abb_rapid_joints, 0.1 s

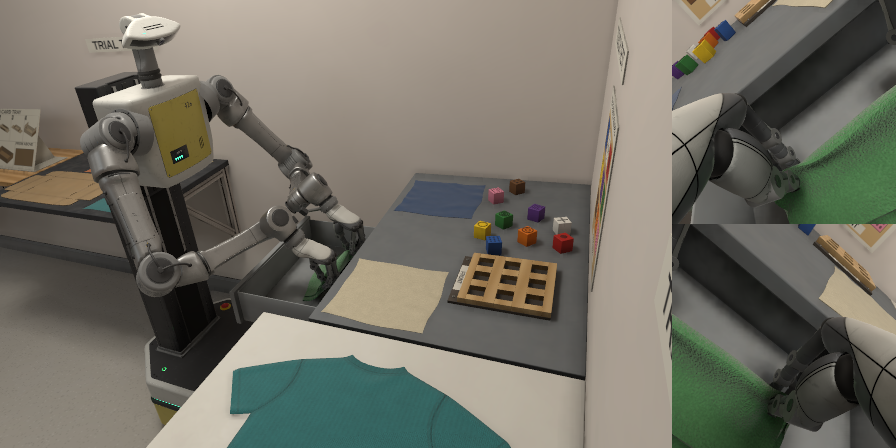R joints 29 28 -58 105 2 -74 65, 600 -80 709, 7 1 -100, 99 9 7, 2, tips 17 40 135, 25 57 136, 4 58 137, -11 52 132. L joints 26 29 -54 106 2 -74 62, 600 101 707, 7 -1 -100, -99 8 -7, 0, tips 17 -40 135, 26 -56 136, 3 -57 137, -11 -52 132. Torso joints 677. Base. Camera 1200 -1124 1528, -41 78 -47, 91 41 -11
T_ROB_R: MoveAbsJ [28.5,27.9,-57.5,105.0,2.1,-74.4,64.5], vmax, fine, tool0;
T_ROB_R: g_MoveTo 1.9;
T_ROB_R: Set_thumb [16.7,39.5,134.8];
T_ROB_R: Set_index [25.1,57.4,136.4];
T_ROB_R: Set_middle [4.0,57.8,136.8];
T_ROB_R: Set_ring [-10.9,51.5,131.8];
T_ROB_L: MoveAbsJ [25.8,28.6,-54.2,105.8,2.0,-73.5,61.5], vmax, fine, tool0;
T_ROB_L: g_MoveTo 0.1;
T_ROB_L: Set_thumb [16.8,-40.4,134.6];
T_ROB_L: Set_index [25.7,-56.4,136.4];
T_ROB_L: Set_middle [2.9,-57.0,136.6];
T_ROB_L: Set_ring [-11.1,-51.6,131.7];
Set_torso [677.0];
Set_base [0.0,0.0,0.0];

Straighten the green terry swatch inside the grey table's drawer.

T_ROB_R: MoveAbsJ [28.3,27.5,-57.9,102.4,0.2,-71.5,65.1], vmax, fine, tool0;
T_ROB_R: g_MoveTo 0.0;
T_ROB_R: Set_thumb [21.6,79.4,114.8];
T_ROB_R: Set_index [20.1,34.3,124.8];
T_ROB_R: Set_middle [5.0,42.7,128.7];
T_ROB_R: Set_ring [-10.9,50.9,131.5];
T_ROB_L: MoveAbsJ [26.2,28.6,-55.2,103.3,0.3,-70.6,62.9], vmax, fine, tool0;
T_ROB_L: g_MoveTo 0.0;
T_ROB_L: Set_thumb [21.7,-79.7,114.8];
T_ROB_L: Set_index [19.3,-32.3,124.9];
T_ROB_L: Set_middle [5.2,-42.6,129.1];
T_ROB_L: Set_ring [-11.1,-51.7,131.7];
